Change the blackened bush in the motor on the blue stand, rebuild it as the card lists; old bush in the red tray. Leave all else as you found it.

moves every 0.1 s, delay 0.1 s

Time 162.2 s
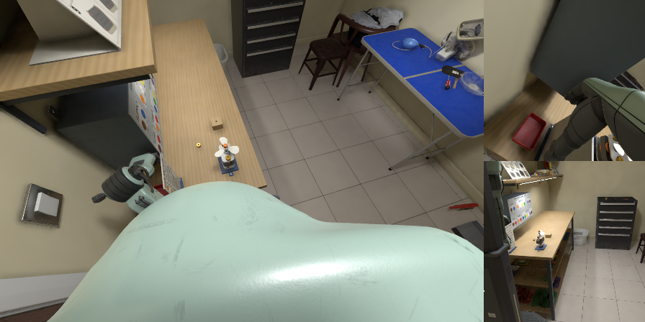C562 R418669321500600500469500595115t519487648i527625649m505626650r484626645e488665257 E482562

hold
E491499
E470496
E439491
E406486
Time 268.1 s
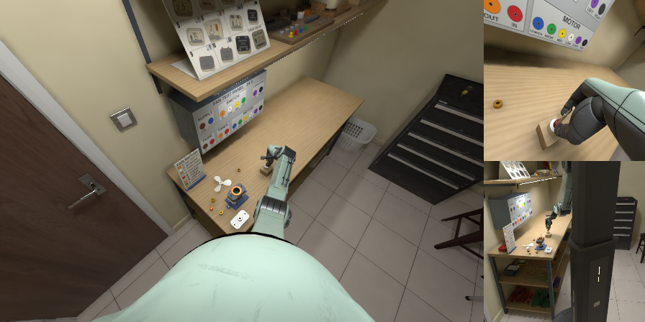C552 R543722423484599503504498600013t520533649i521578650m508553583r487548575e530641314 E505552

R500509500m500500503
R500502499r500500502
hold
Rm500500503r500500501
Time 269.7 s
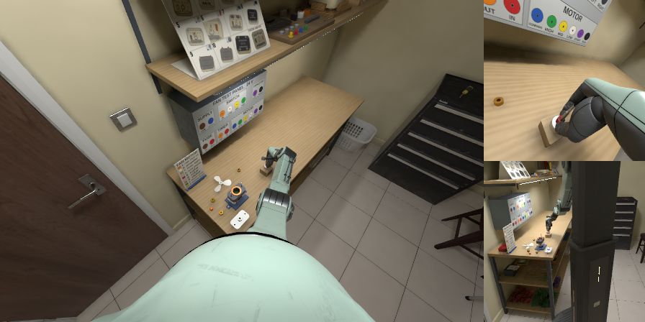C552 R543722422483599501504500600004t520539648i521570650m508553586r487548576e530641313 E505552

R499467500m500500496r500500497
R500466500m500500496r500501497
R500467499m500500496r500501497
R498475495499496501500
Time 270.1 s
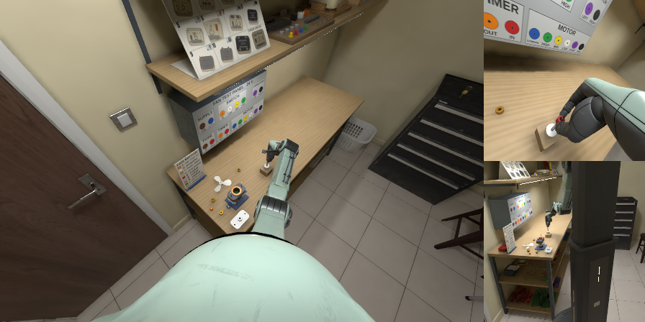C552 R543707422483599501504499600004t520539648i521571651m508553580r487549572e528644310 E505552

R496484489499491500500m500500497r500501497
R493495479500487500500
R489503469500483501500m500501498r500501498
R487509463499482501500
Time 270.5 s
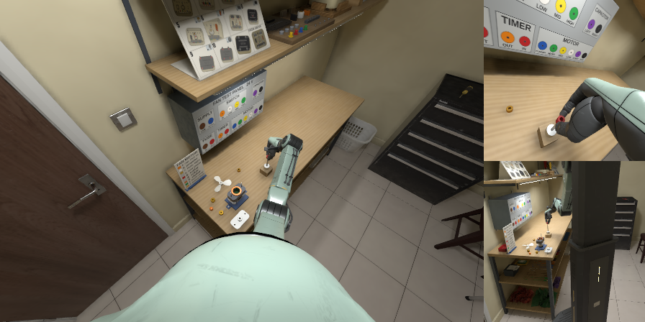C552 R540702415483599499489500599004t520539648i521571651m508553577r487550569e528648304 E505552

R487513461499482500500r500501499
R486517460499481500500
R486521459499481501500
R486525459499482501500
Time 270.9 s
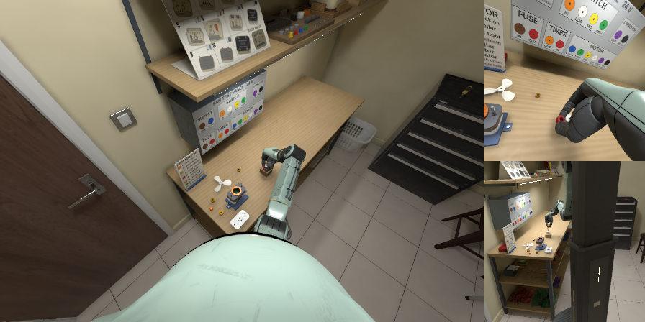C552 R534708397485599494461500592004t520539648i521571651m508554576r487551568e527655294 E505552

R486528460500482501500
R486532462500482501500
R487536465499483500500
R490540472499485500500
